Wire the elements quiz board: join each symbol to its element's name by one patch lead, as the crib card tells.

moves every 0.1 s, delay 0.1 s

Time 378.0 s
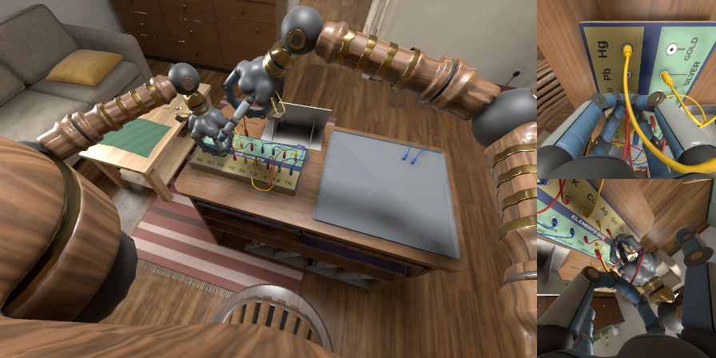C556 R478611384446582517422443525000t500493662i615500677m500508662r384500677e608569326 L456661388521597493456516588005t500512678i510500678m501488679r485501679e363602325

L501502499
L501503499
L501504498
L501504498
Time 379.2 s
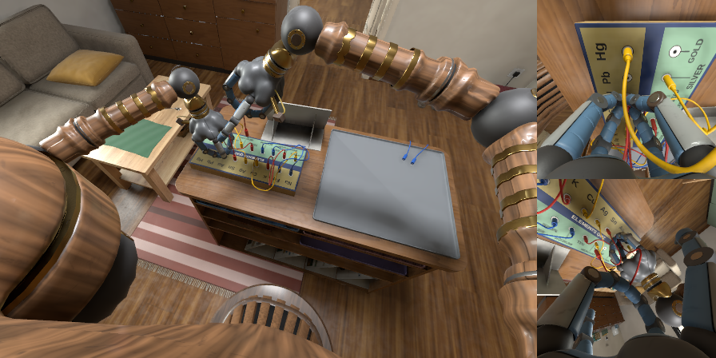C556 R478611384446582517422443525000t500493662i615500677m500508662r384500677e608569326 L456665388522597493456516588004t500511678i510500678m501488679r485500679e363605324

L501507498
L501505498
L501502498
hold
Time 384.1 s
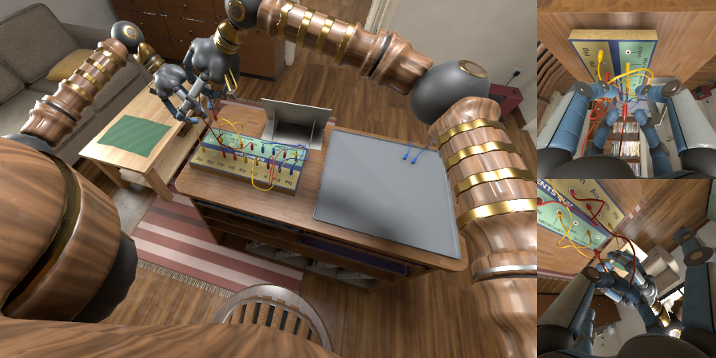C556 R450604397445582517422442525000t500493662i615500677m500508662r384500677e579563334 L440636410559579481468544584050t500535679i535500679m500465679r465500679e364599327

hold
hold
hold
hold
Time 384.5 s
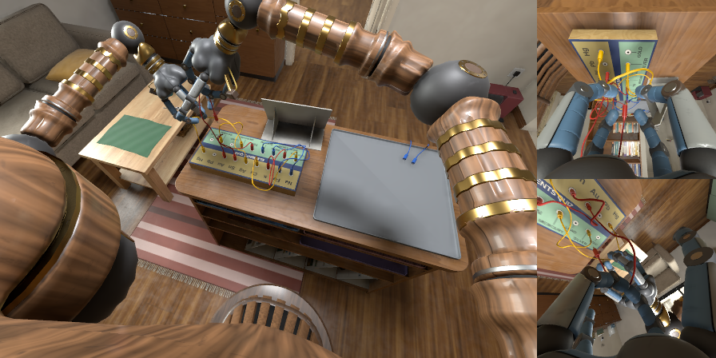C556 R450604397445582517422442525000t500493662i615500677m500508662r384500677e579563334 L440636410559579481468544584050t500535679i535500679m500465679r465500679e364599327

hold
L508498495502500500500t500495500i495500500m500504500r505500500
L517496491503500500500
L523495488503500500500t500495500i495500500m500505500r506500500
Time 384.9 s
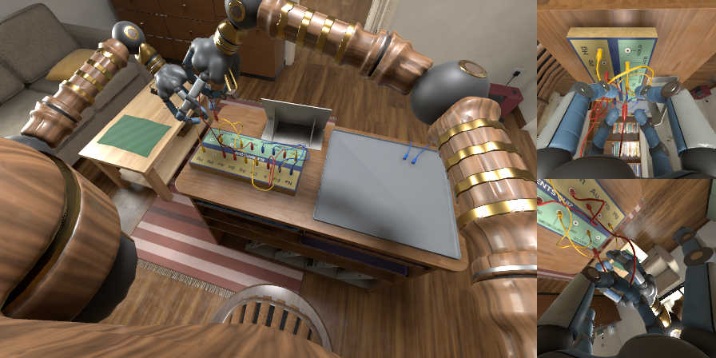C556 R450604397445582517422442525000t500493662i615500677m500508662r384500677e579563334 L444635409559579483468542585044t500531679i532500679m500468679r468500679e363600326

L524495488503501499500t500495500i495500500m500505500r506500500e502504499
L519497491503501499500t500495500i495500500m500505500r506500500
L513498494502500500500t500495500i495500500m500505500r506500500
L507499496t500495500i495500500m500505500r506500500
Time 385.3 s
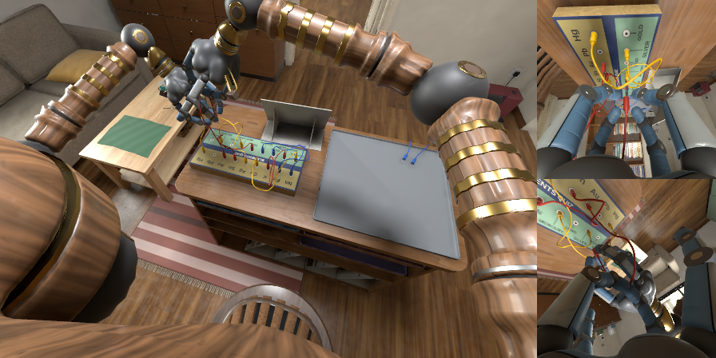C556 R449605397445582517422442525000t500493662i615500677m500508662r384500677e579563335 L452635406559580486468539587033t500526679i526500679m500473679r475500679e363602325

Lt500495500i495500500m500505500r506500500
Lt500495500i494500500m500505500r506500500
Lt500495500i494500500m500505500r507500499
Lt500495500i494500500m500505500r507500499
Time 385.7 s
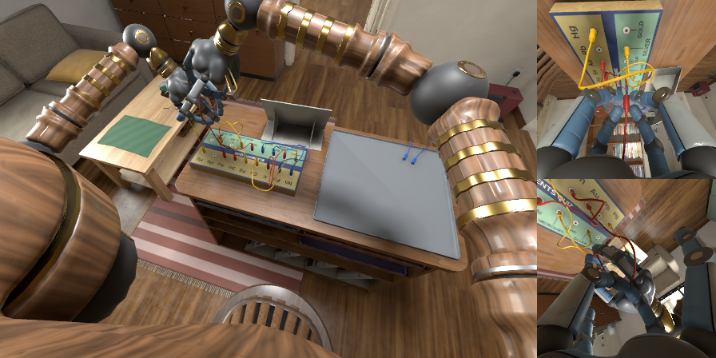C556 R449605397445582517422442525000t500493662i615500677m500508662r384500677e579563334 L452635405559580486468539587021t500519679i520500679m500479679r482500680e364602325

Lt500495500i494500500m500505500r506500500
Lt500495500i494500500m500506500r505500500
Lt500494500i493500500m500506500r506500500
Lt500494500i499500499m500501500r501500499
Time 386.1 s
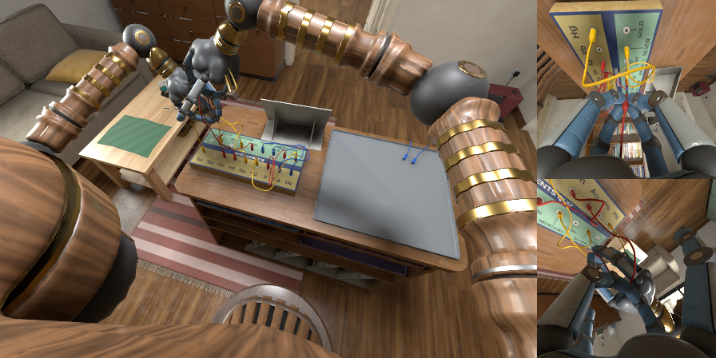C556 R449605397445582517422442525000t500493662i615500677m500508662r384500677e579563334 L452635405559580486468539587011t500514680i515500681m500483680r486500680e364602325

Lt500496497i492500495m500507496r508500495
Lt500489493i480500488m500518489r519500488
Lt500483488i471500481m500529481r529500481
Lt500481487i469500479m499529480r531500479
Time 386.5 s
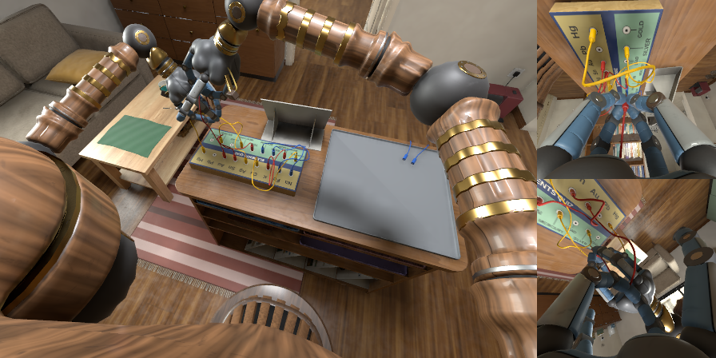C556 R449605397445582517422442525000t500493662i615500677m500508662r384500677e579563334 L452635405559580486468539587006t500511678i513500679m501486679r488501679e364602325

Li471500480
Lr529499480
hold
hold
hold
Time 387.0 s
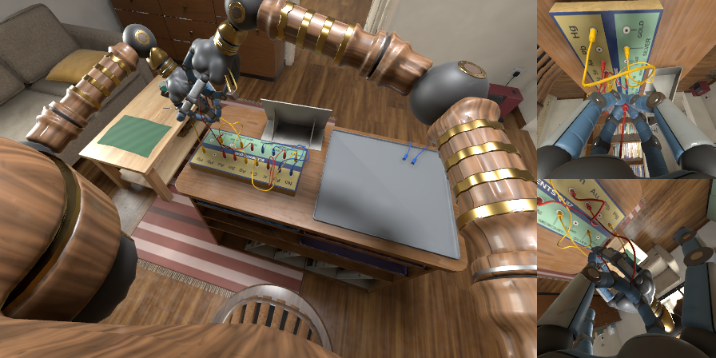C556 R449605397445582517422442525000t500493662i615500677m500508663r384500677e579563334 L452635405559580486468539587006t500511678i513500679m500486678r488501679e364602325

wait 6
R501502498501499500500 L500501499501500501500
R502506498 L498505500501500503500
R504512497502498501500 L496509501501500505500
R505517497503497501500 L495512503501500507500
R505521497504497502500 L493515504501500508500
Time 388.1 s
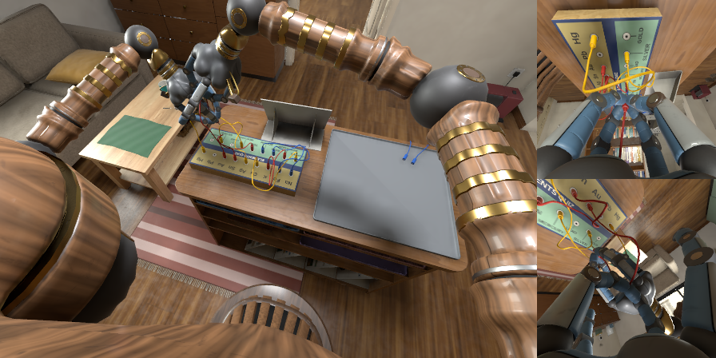C556 R451609397444581518422441521000t500493662i615500677m500508663r384500677e581567334 L451638406554583487466536587006t500511678i513500679m500486678r488501679e364601326

R505523498504496502500 L491516504502499509500e500492505
R505525499505496502500e507519497 L490516504502499509500e500492505
R504527498505496502500e506519497 L490516504502500509500e502493506
R505528499504495502500e506523496 L492517504502500510500
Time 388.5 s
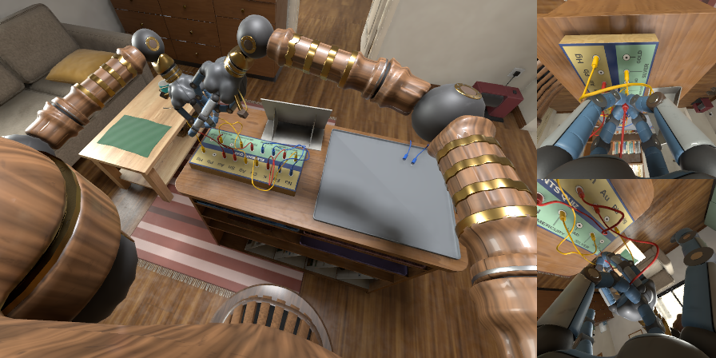C556 R452620396441578520422438512000t500493662i615500677m500508663r384500677e586575333 L446646409543589489462530587006t500511678i513500679m500486678r489501679e364598327

R506530500504495502500e505524496 L493517504502499510500
R506530500505496502500 L494517504502499509500
R506530499505496502500 L496518502502500509500
R506528499504496501500 L498516501502500508500
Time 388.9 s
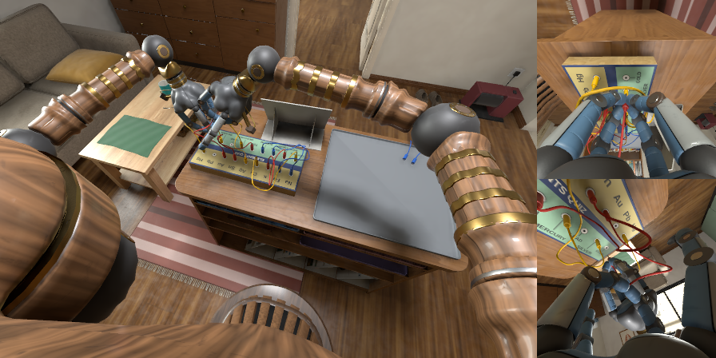C556 R454634397437575520424436503000t500493662i615500677m500508663r384500677e590586330 L442655411530595491457522588006t500511678i513500679m500486678r489501679e365597330

R506524499503497501500 L499514500502500507500
R505518499502498501500e502513496 L499510499502500505500
R503511498e501506498 L500506498501500503500
R502504498501500500500
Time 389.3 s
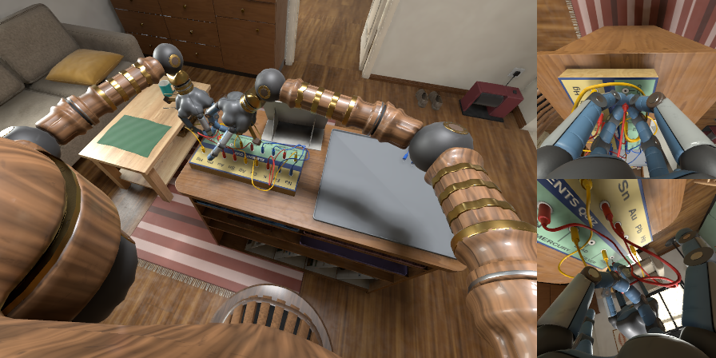C556 R456644397435573521425434497000t500493662i615500677m500508663r384500677e591592328 L441661411522597493456516588006t500511678i513500679m500486678r489501679e366597331

L501499499
hold
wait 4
R500499499
hold
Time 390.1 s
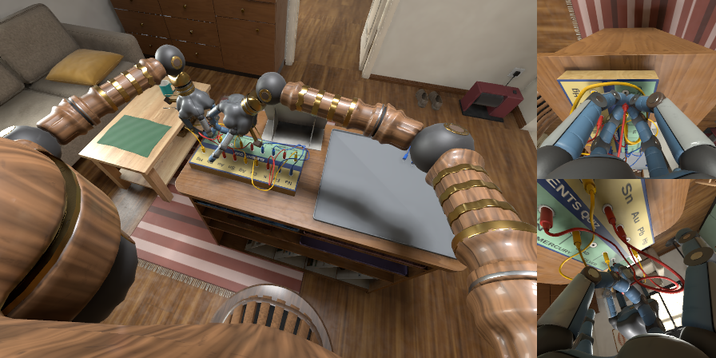C556 R456644397435573521425434497000t500493662i615500677m500508663r384500677e591592328 L441661412521598493456516588006t500511678i513500679m500486678r489501679e366597331

hold
hold
Rt500502498i503500499m500495496r497500498 L501499498499499501500
R501498499t500490502i514500493m500509501r486500492 L501499498498499502500
R502498499t500474506i521500487m500524505r476500486 L501500499
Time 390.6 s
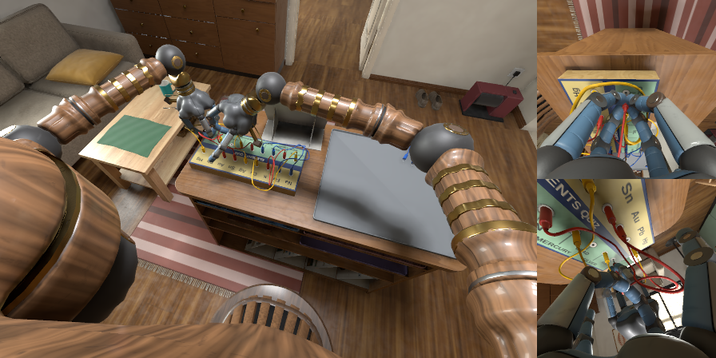C556 R456644397435573521425434497000t500491662i620500675m500509663r381500675e591591328 L441661411520598492455517588006t500511678i513500679m500486678r489501679e367596332

R503499498t500472506i524500484m500528506r479500487 L500501499
R503499497t500477506i518500487m500522505r484500489 L500502499
R503499497t500491501i511500491m500511502 L500503499
R504499498t500496500i505500496r495500496 L501503499
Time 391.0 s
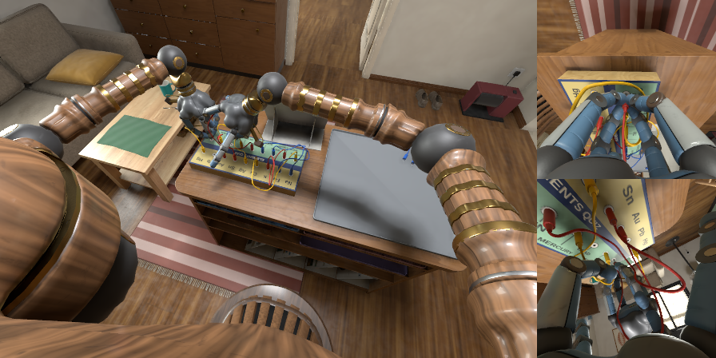C556 R457644397435573521425434496055t500462670i644500659m500536668r360500663e592592328 L441662411519598491455517588006t500511678i513500679m500486678r489501679e367597332

R504499498r495500496 L501503499
Rt500501499r495500496
R501497499
R500494499
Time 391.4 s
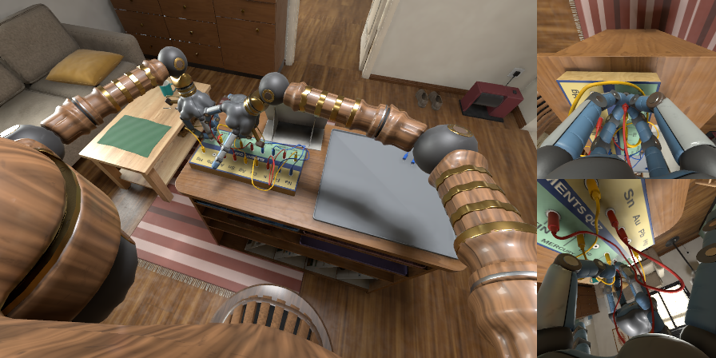C556 R458644397435573521425434497055t500462668i646500657m500537668r355500659e593592328 L441663412519598491455517588006t500511678i513500679m500486678r489501679e367597332

R500491499
R501487499
R501485498
R501486498
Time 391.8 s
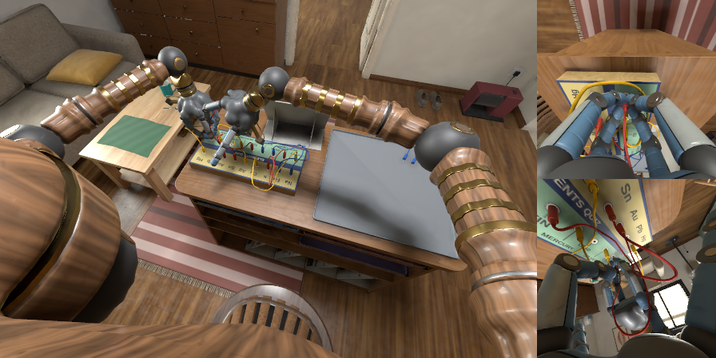C556 R458639397435573521425434497055t500463668i646500657m500537668r354500657e593590328 L441663412519598491455517588006t500511678i513500679m500486678r489501679e367597332

R500489499
hold
R500498499
hold
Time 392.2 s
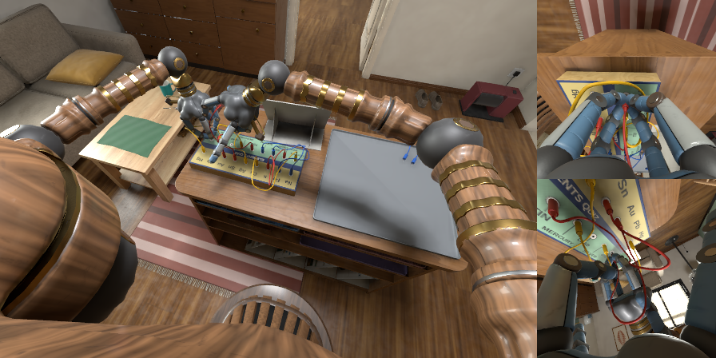C556 R458636397435573521425434496055t500463668i646500657m500537668r354500657e593588329 L441663412519598491455517588006t500511678i513500679m500486678r489501679e367597332

hold
Rt500497504m500503504 L501504498t500477484i463500472m500536474r537499472
R501498498 L501506498501500501500t500476482i461500470m500537471r538499470
R502493498e500494501 L501507499t500475482m500538471r539499469e502501502
R503486498t500499501 L501509498i461500469e503502502
